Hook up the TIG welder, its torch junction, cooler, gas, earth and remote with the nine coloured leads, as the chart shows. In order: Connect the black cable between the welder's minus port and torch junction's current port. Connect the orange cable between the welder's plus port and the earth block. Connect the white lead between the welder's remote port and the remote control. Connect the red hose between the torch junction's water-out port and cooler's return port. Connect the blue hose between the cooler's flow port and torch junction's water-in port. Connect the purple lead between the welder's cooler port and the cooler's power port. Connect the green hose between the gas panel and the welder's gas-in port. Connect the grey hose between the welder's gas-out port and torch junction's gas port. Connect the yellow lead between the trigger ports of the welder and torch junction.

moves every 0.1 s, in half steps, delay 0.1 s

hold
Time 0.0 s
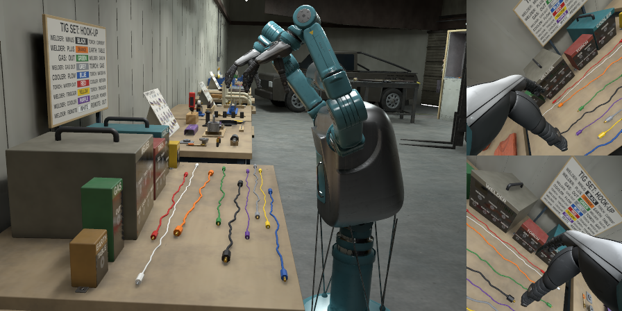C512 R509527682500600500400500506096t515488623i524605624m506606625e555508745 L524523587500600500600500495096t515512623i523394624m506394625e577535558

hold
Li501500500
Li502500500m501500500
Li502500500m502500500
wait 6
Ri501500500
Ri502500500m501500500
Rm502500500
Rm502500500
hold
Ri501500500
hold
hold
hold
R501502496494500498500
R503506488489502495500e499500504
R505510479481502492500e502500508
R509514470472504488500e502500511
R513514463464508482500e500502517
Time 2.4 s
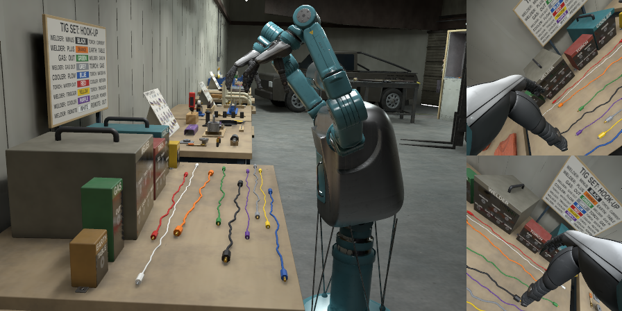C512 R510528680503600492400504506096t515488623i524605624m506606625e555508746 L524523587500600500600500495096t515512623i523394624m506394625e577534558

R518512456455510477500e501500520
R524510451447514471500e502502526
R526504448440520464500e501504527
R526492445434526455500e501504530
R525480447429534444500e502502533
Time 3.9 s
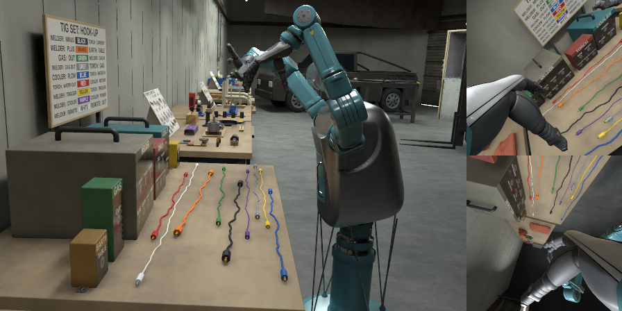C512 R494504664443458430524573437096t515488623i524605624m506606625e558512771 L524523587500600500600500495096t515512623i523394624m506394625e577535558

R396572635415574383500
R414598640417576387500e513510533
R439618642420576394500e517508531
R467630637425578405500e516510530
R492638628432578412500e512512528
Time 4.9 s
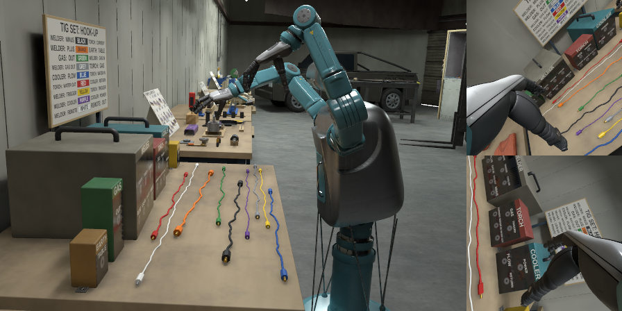C512 R474564733455587522419471449096t515488623i524605624m506606625e563520789 L524523587500600500600500495096t515512623i523394624m506394625e577535557

R554566545479546459500e505506511
R545550533485538468500
R534536521491528477500
R523522513496516485500
R510508507497508493500
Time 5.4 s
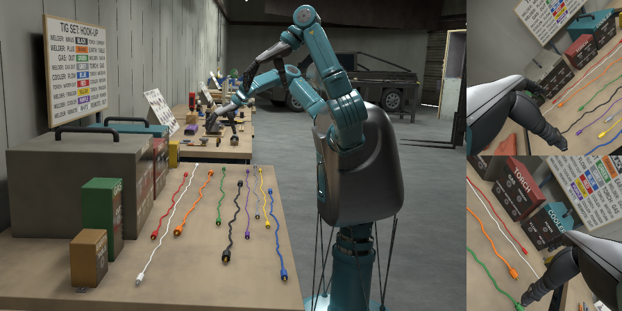C512 R489581744495599515401497490096t515488623i524605624m506606625e565522792 L524523587500600500600500495096t515512623i523394624m506394625e577535557

R503502502
hold
hold
R499500497i500498501 L498502499i500502501
R506508487502500501500t500505501i500491501m500494500e492504497 L497514491t500495501i500509501m500506500
R514520473504502501500t500511501i500486501m500488500e481512496 L492532480497500501500t500489501i500514501m500512500e496532488
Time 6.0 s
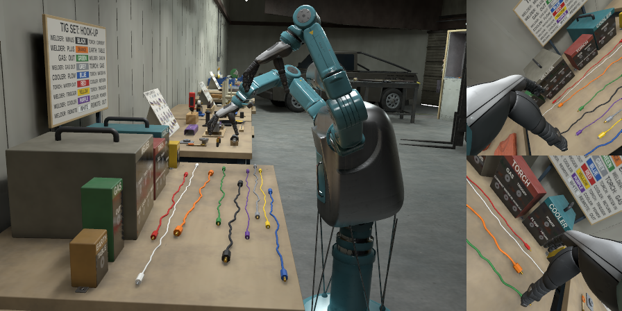C512 R490583745499599514400500494096t515488623i524605624m506606625e565522793 L524523587500600500600500495096t515512623i523395624m506394625e577535557

R523536455508504503500t500512501i500488500m500488500e464522490 L485554465494500501500t500488501i501512500m500512500e496554481
R529548440508506506500t500513500i500490500m500488500e450526478 L480572452493498503500t500487500i501510500m500512500e504566476
R536556430508508506500t500512500i500489500m500488500e445514457 L476582443491498503500t500488500i500511500m500512500
R540562423508508506500t500512500i500489500m500488500e442500433 L476588440491500503500t500488500i500511500m500512500
R540566423508506506500t500512500i500489500m500488500e440498418 L476590440491500503500t500488500i500511500m500512500
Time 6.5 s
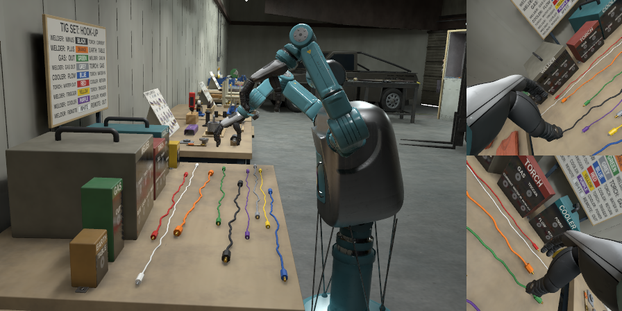C512 R497593733496598520400497498066t515506624i524585626m506588625e555527787 L520538577498600495600502495066t515494624i524415626m506412625e578548552

R538566427508506506500t500511500i500495500m500488500e441502409 L476590440491498503500t500489500i500505500m500512500
R535564434505506503500t500509500i500494500m500495500 L475590441491498503500t500491500i500506500m500505500
R530560445503504502500t500502500m500495500 L475592441491500503500t500498500m500504500
R519544462t500503500 L476590440491500503500t500498500
R510530478t500504499i500497499m500496499 L476590440492498504500t500496499i500503499m500504499
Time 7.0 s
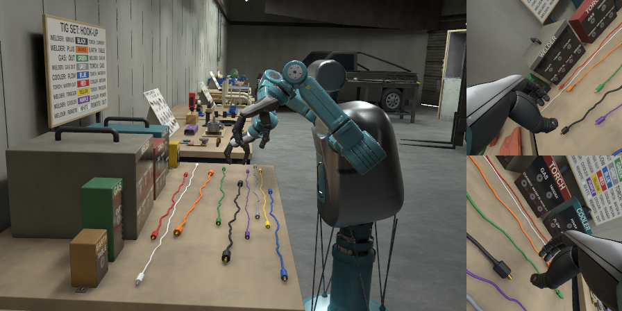C512 R506610715493596526400492503039t515520625i524573626m506574625e541529765 L513563560496599486600504496039t515480625i524427626m506426625e589563548

R505514489t500501500i500499500m500499500 L475590441492498504500t500499500i500501500m500501500
L475590441491498503500t500499500
R500500500t500499500m500501500 L476590440491500503500
L476590440492500504500
L474590439495500504500e511514502
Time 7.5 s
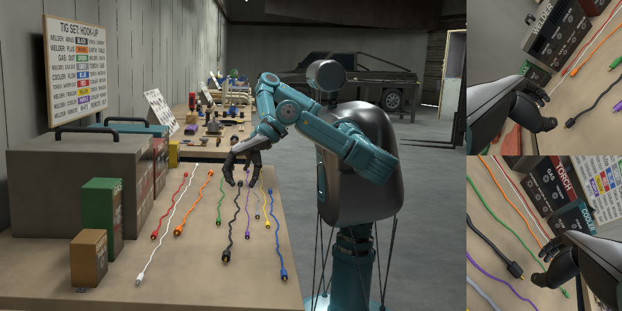C512 R508614712493596526400492503035t515521624i524572626m506572625e538531761 L506587544494597478600506496035t515478624i524428626m506428625e598571548

L473590440495498504500e501514503
L475584444
L479572449
L484554463
L487534477
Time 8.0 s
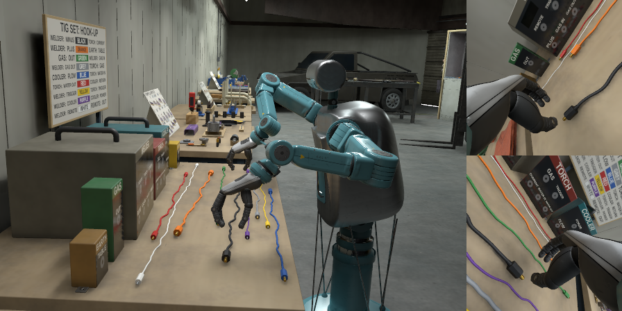C512 R508614712493596526400492503035t515521624i524572626m506572625e538531761 L500609529492596475600507497035t515478624i524428626m506428625e598572548

L494516488
hold
hold
hold
hold
R502512494t500501500i500498500 L500510507498502499500
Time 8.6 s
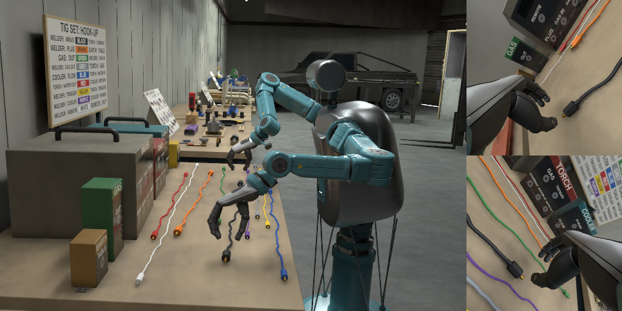C512 R508614712493596526400492503035t515521624i524572626m506572625e538531761 L498614525492596475600508497035t515478624i524428626m506428625e597572548

R503524488500502500500t500506499i500496499m500497499 L497524515
R505540482t500501500i500498500m500499500e475542480 L495540521500504500500
R508550478500504500500t500506499i499497499m500497499e468568483 L495548525500506500500
R506550485t500499501i500501500m500500501e471570492 L498548520
R503542492500502500500t500502500i500499500m500499500e481554492 L499542512
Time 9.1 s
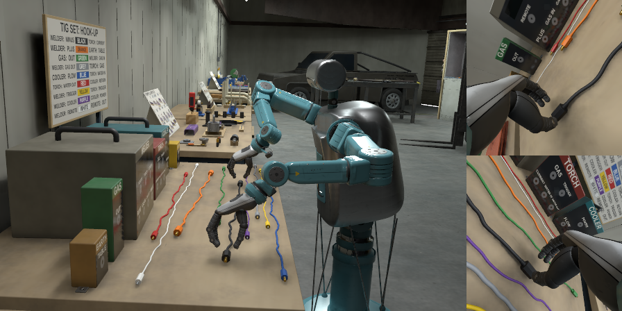C512 R509623708494596526400492506028t515526624i523568625m506570624e533540758 L498622530491596474600507494035t515478624i524428626m506428625e597571548

R501532496t500498501i500502501m500500501e489534495 L499532504
R501524498e493526500 L499522502
Ri500501500e496518502 L500514500
R500504500t500499500
hold
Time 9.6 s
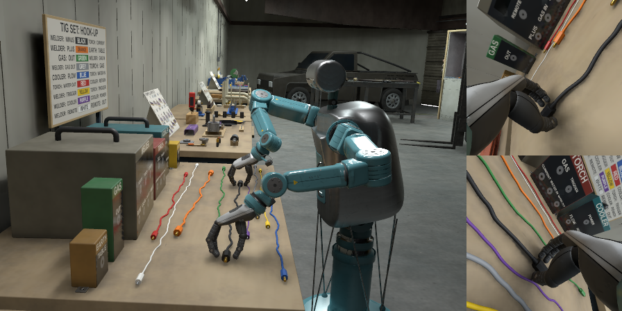C512 R509629707494596527400492506030t515524625i524570626m506570625e530549757 L497629531491596474600507493035t515478624i524428626m506428625e596572548

hold
Rt500506500i500495500m500495500 Lt500495500i500506500m500505500
hold
Ri500495500m500495500 Li500506500m500505500
Rt500505500i500495500m500495500 Lt500496500i500506500m501505500
Rt500502500i500495500m500494500 Lt500496500i500506500m501505500
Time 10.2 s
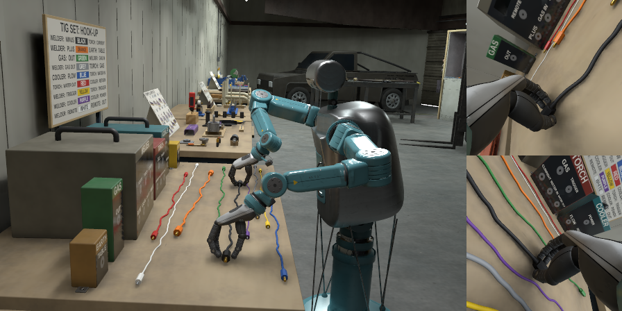C512 R509629707494596526400492506020t515529625i524564626m506565626e530549757 L497629531491596474600507493025t515474624i524435626m506433625e596572548

Ri500499499m500499499 Lt500496500i500506500m500505500
Rt501511496i499496498m500496497 Lt500501500i500501500m500505500
Rt502522493i499492497m500492496 Lt500495499i499504499m500502499
Rt503527490i498488496m499488495 Lt501484496i498508497m499506497
Rt502525491m499488495 Lt503475491i498513495m499509495
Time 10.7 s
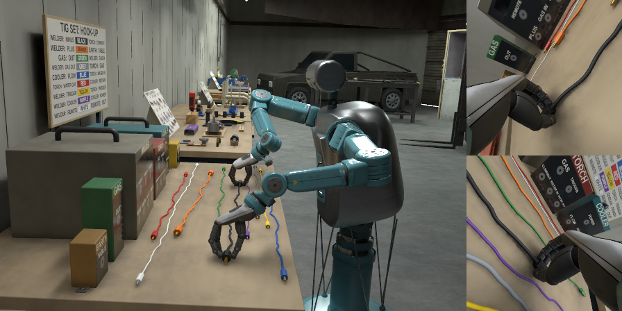C512 R509629707494596526400492506017t516531624i524563625m506563625e530549757 L497629531491596474600507493019t515472625i524439626m507438625e596572548

R500492500i498487496m499487495 L500492500t503473490i498514495m499511495
R498480499m500488495 L501480503i498514495m500512495
R499472497t502525490 L501470503
R499470497 L502470501
R501478498 L500478500
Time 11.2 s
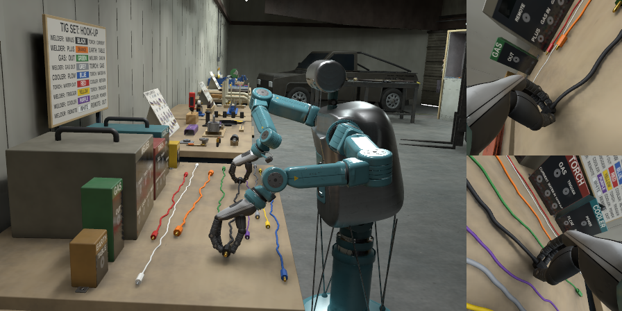C512 R509625707494596526400492506016t515531624i524562625m506562625e531547757 L498625531491596474599508493016t515470624i525440626m507439625e597572548

R500490500
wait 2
L502500501
hold
R500498500 L500496500
R499484497 L499484502
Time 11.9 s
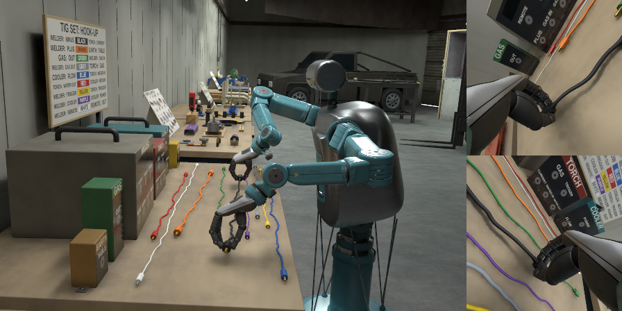C512 R509623706494596526400492506016t515531624i524562625m507562625e531546758 L498623531491596474600507493016t515470624i525440626m507439625e597572548

R499466497 L499468504
R499442494e514462505 L501442506
R500424493e518452505 L502422508e498494499
R500408490e524448507 L500408510e492496502
R500402490e526448508 L500402510e486496500
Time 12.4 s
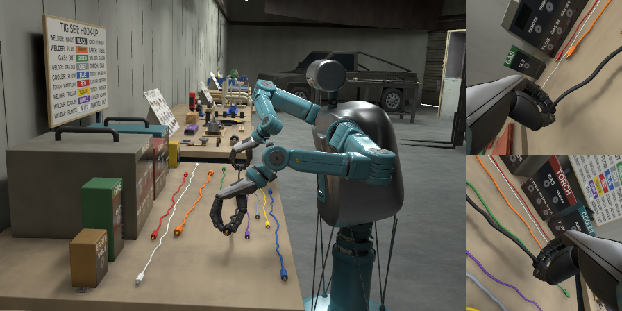C512 R509609705494596526400492506016t515531624i524562625m507562625e534539759 L498609533491596474600508494016t515470624i525440626m508439625e597571548

R500396490e528448505 L500396510
R500398490e528452505 L500398510
R498408492 L500408510
R498420492 L500420507500500500500
R499440494 L499442504
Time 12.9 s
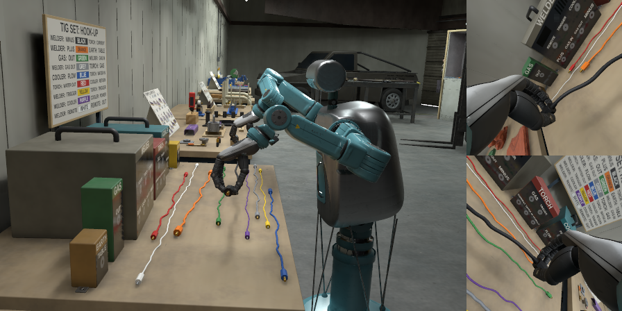C512 R509583703494596526400492506016t515531624i524562625m507562625e541526761 L498583535491596474599508493016t515470624i525440626m508439625e592568548

R501462496 L501462503
R501484498 L501482503t504474491
hold
hold
hold
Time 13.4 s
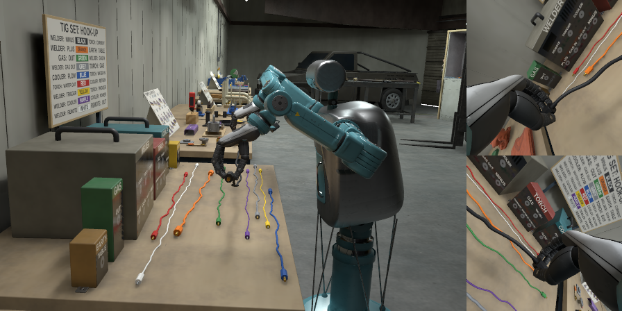C512 R509576702494596526400492506016t515531624i524562625m507562625e543523760 L498576536491596474599508493016t515470624i525440626m508439625e589565548

B501503500
B504510500
B508521501
R498500496 B513532502
B516542502
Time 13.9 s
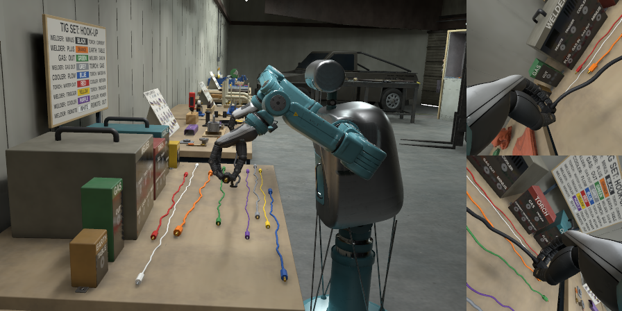C512 R506576696494596526400492506016t515531624i524562625m507562625e541523756 L496576530491596474599508493016t515470624i525440626m508439625e587565544

B519549502
B521554502
B522557503
B523558503
B523558502
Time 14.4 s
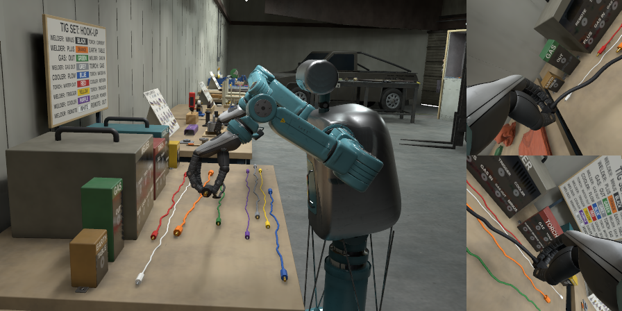C512 R493576665494596526400492505016t515531624i524562625m507562625e528523728 L484576500491596474600508494016t515470624i525440626m508439625e576565516

B521555502
B519549502
B516542502
B513533502
B509523501
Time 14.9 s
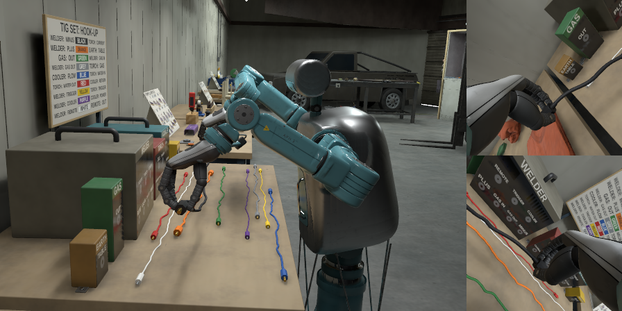C512 R481576637494596527400492504016t515531624i524562625m507562625e515523698 L473577471491596474600508495016t515470624i525440626m508439625e565565487

B505513500
hold
hold
hold
hold
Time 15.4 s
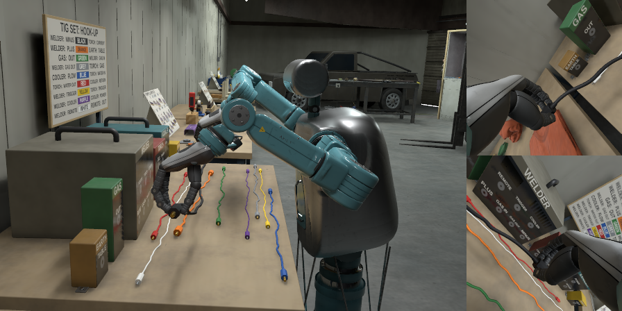C512 R479576633494596526400492504016t515531624i524562625m507562625e512523692 L471576467491596474600508495016t515470624i525440626m508439625e562565480

hold
hold
hold
hold
hold
R501498503500496500500 L500498517500504500500
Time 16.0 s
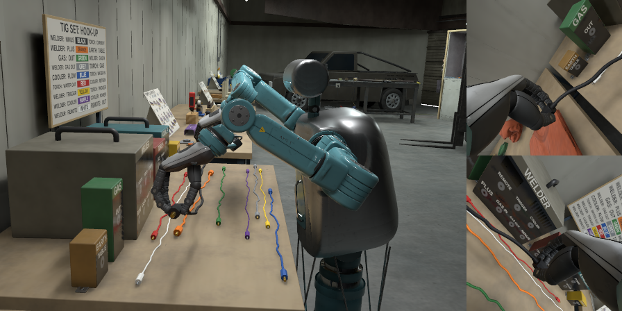C512 R479576632494596526400492504016t515531624i524562625m507562625e512523692 L471576466491596474600508495016t515470624i525440626m508439625e562565480

R500498507500490500500 L501498537500510500500
R498498513500484500500 L502496564500516500500
R499496516501480498500 L503496587499520497500
R498494518499476497500 L503496602499524497500t505474490m498512495
R496494519499472497500 L503494609501526498500
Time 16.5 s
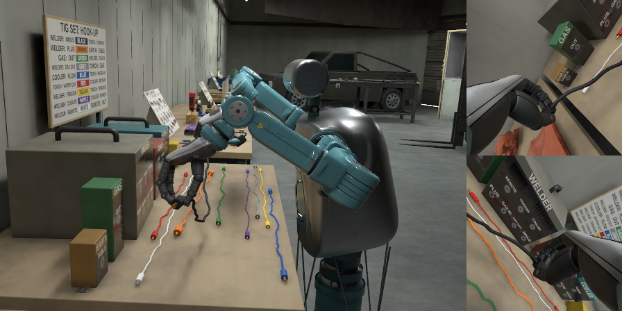C512 R479576635491596526401493491016t515531624i524562625m507562625e513524697 L472576482489596475598507483016t515470624i525440626m507439625e562565480

R496496519500472500500 L503494612501526498500
R498496520500472500500 L503496609501526498500
R496494519501474498500 L503496609501526498500
R496494519499474497500 L502494610501526498500
R498496520499472497500 L502494610499526497500
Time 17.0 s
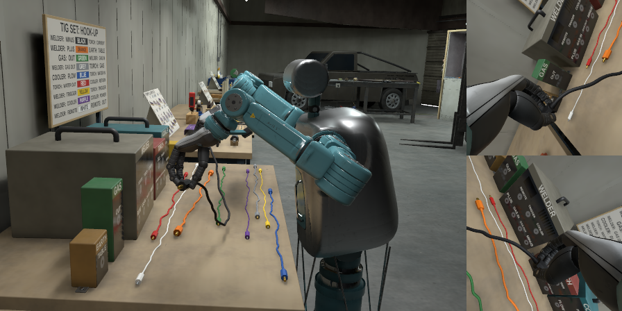C512 R477574640486596523406494466016t515531624i524562625m507562625e516528709 L472574511484596478591506460016t517470624i525439626m506439625e558563481

R497496522501472498500 L503494609499526497500
R496494519501474498500e520514538 L505494610501526498500t502474490i497515494m499511495e458466512
R496494519499474497500 L503496609501528498500e457462517
R498494520499474497500 L503494609501528498500
R497494522500472500500 L502496610501526498500
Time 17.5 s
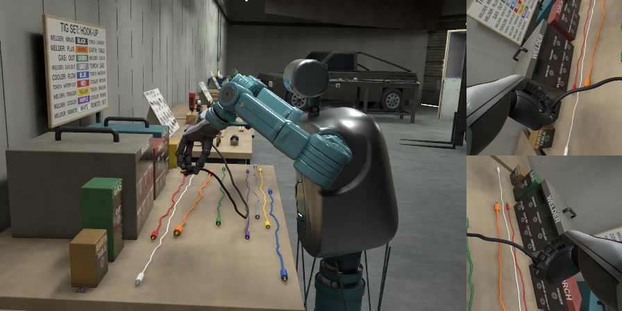C512 R477573645482596520417496444016t515531624i524562625m507562625e520533720 L473573541481596481579504439016t516470624i525440626m506439625e547554484

R495494521500472500500 L503494609501526498500
R496494519499474497500 L503494609500526500500
R496496519499474497500 L503494609500526500500e441460544
R496496519501472498500 L502496610501526498500e441458551
R497494522501472498500 L502494610501526498500e440464556
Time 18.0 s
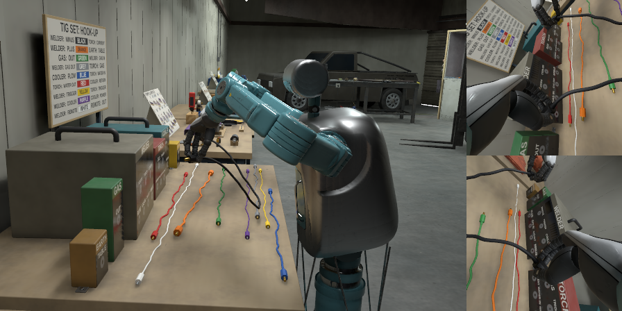C512 R475572651479597515434497425016t515531624i524562625m507562625e524540729 L473572570478596485562502422016t515471624i525440626m506439625e531545494

R498494520501474498500 L503494609501526498500e438472562
R495496521499474497500 L503496609501526498500e441474569
R496496519499472497500 L503496609501528498500e444476575
R495496521501472498500 L503496609500528500500e448478579
R492498522500472500500 L499498608500526500500e449488581
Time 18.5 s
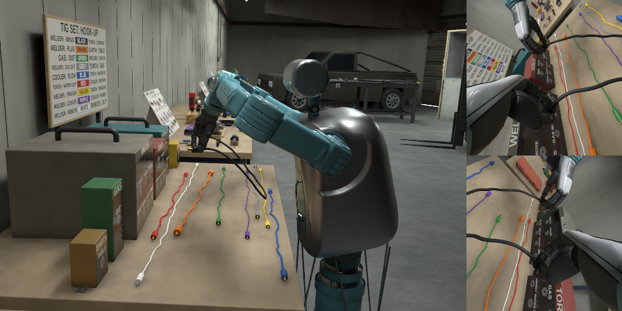C512 R474571656477597510456499410016t515531624i524562625m507562625e527544733 L474570600477597491541501409016t515471624i525440626m506439625e515536511

R481514521501472498500 L486514602501526498500e449504581
R466534521501472498500 L471534592501528498500e452518576
R450556517501474498500 L453558565501526498500
R439572514501478498500 L440574541500522500500
R434582511501480498500e471538485 L434584522500518500500
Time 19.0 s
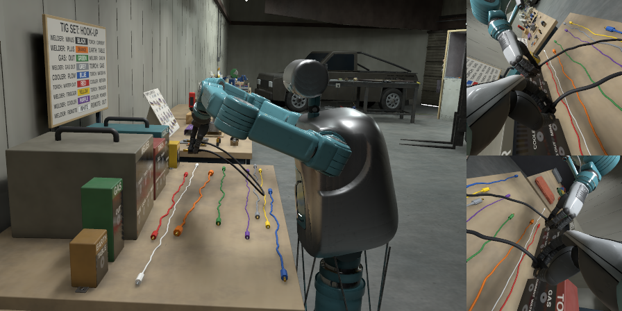C512 R466579661477597504479499402016t515531624i524562625m507562625e525551734 L467579623477597496518500402016t515471624i525440626m506439625e502538531

R434582511500482500500e470532480 L433586517500518500500
R439576511500484500500 L438580513500516500500
R446566509500486500500 L446568511502514501500
R459552506502490501500 L461550507502510501500
R473532504502494501500 L474532506500506500500
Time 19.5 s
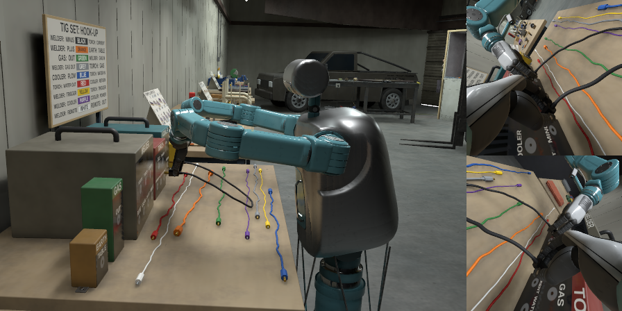C512 R450599664477597501494500400016t515531624i524562625m507562625e517561728 L451600627477597499503500400016t515471624i525440626m506439625e494555540

R489512502 L487514501
L497504501
hold
hold
hold
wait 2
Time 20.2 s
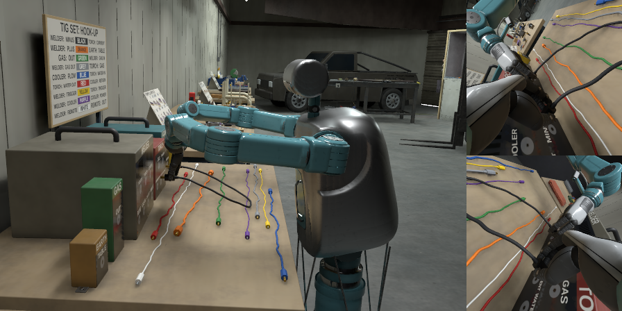C512 R448602664477597501496500400016t515531624i524562625m507562625e515563726 L448603628477597499502500400016t515471624i525440626m506439625e493558542

hold
Lt502474490
hold
Rt503525491 L497506501
L494520501
L492538502e498514503
L486554503e498522506
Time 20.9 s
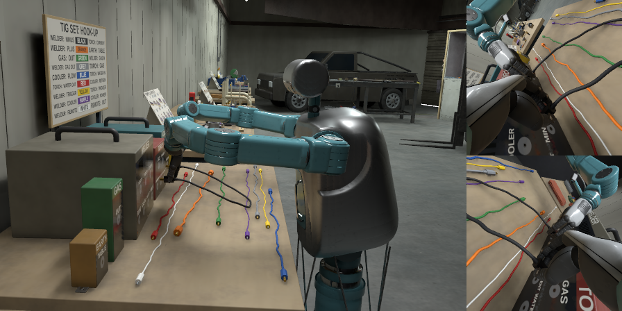C512 R448602664477597501496500400016t515531624i524562625m507562625e515563726 L448605628477597499502500400016t514471624i524440625m506439625e493559543

R500500500 L483562503502498501500
L482558502
L482544502
L480522501499500502500
L481506499
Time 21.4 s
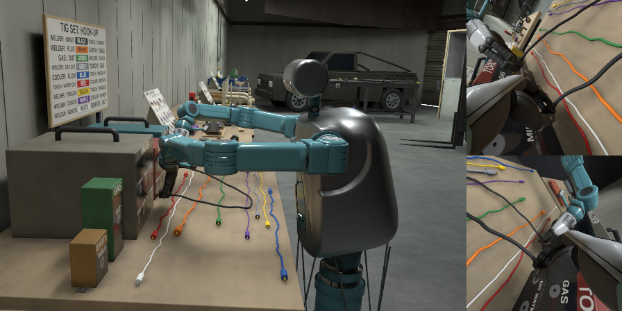C512 R448602664477597501496500400016t515531624i524562625m507562625e515563726 L443619628476597500502500400016t514471624i524440625m506439625e493567545

L484500499
L488500499
L494500501
hold
hold
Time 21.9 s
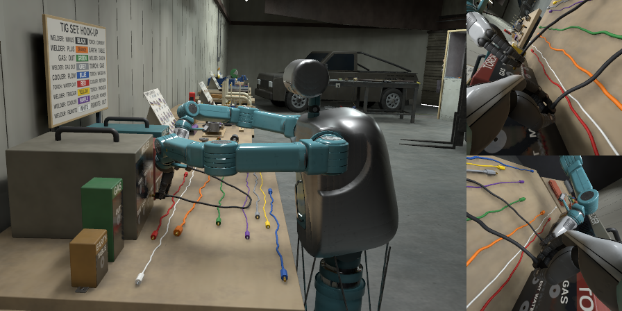C512 R448602664477597501496500400016t515531624i524562625m507562625e515563726 L440619628476597499502500400016t515471624i524440625m506439625e492568548

hold
Lt503467486i496518493m500513494
L494500498t504465485m500514494
L489500498
L486500495
L483500496
